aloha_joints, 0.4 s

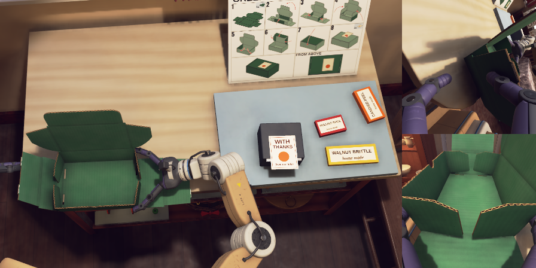R joints 72 44 -55 76 -66 43 124, 468 -145 41, -4 95 -31, 100 4 0, 126, tips 0 -89 137, 0 89 137. L joints 114 55 -116 97 -16 33 -129, 508 170 74, 24 -84 -48, -35 -54 77, 50, tips 0 33 146, 0 -33 147. Torso joints 274. Base. Camera 65 -317 1389, 37 -2 -93, -3 -100 1
[1.986, 0.965, -2.021, 1.699, -0.281, 0.572, -2.253, 0.40, 0.000, 0.033, 0.146, 0.000, -0.033, 0.147, 1.260, 0.765, -0.967, 1.330, -1.159, 0.746, 2.173, 1.00, 0.000, -0.089, 0.137, 0.000, 0.089, 0.137, 0.274, 0.000, 0.000, 0.000]

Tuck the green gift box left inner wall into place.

[1.983, 0.881, -1.962, 1.739, -0.280, 0.470, -2.168, 0.40, 0.000, 0.034, 0.146, 0.000, -0.033, 0.147, 1.260, 0.765, -0.967, 1.330, -1.159, 0.746, 2.172, 1.00, 0.000, -0.089, 0.138, 0.000, 0.088, 0.138, 0.274, 0.000, 0.000, 0.000]
